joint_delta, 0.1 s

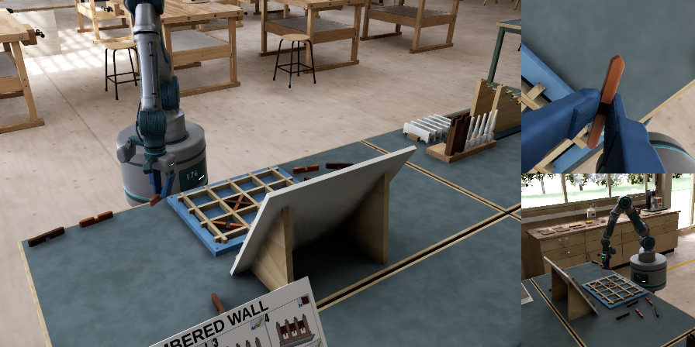R joints 48 22 135 -3 23 -143, 273 -281 66, -3 -1 -100, -99 -14 3, 11. Torso joints 170. Base. Camera 1267 -1145 825, -50 72 -47, 82 57 0

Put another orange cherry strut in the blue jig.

R406489523517489507489 B500500500
